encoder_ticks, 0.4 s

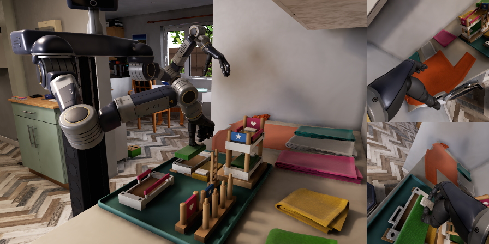R joints 17 66 -70 77 84 -73 -38, 482 51 77, 0 -1 -100, 0 100 -1, 12, tips 18 28 107, 18 65 108, 6 45 63, -10 43 56, -22 42 51. L joints 96 85 -41 101 91 -102 3, 350 455 311, 0 0 -100, -100 0 0, 96, tips 15 12 123, 21 -106 124, 4 -106 125, -13 -107 122, -28 -104 102. Torso joints 616. Base. Camera 888 -669 374, -53 81 -25, 84 54 -1
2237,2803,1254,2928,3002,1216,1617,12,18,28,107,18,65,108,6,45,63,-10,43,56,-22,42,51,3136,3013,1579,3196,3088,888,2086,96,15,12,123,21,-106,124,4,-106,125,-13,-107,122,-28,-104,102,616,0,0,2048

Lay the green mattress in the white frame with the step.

2197,2786,1241,2913,2976,1252,1636,0,17,31,105,18,59,106,6,45,63,-10,44,56,-21,41,52,3136,3014,1580,3197,3089,888,2088,96,15,12,123,21,-106,124,4,-106,125,-13,-107,122,-28,-104,102,616,0,0,2048
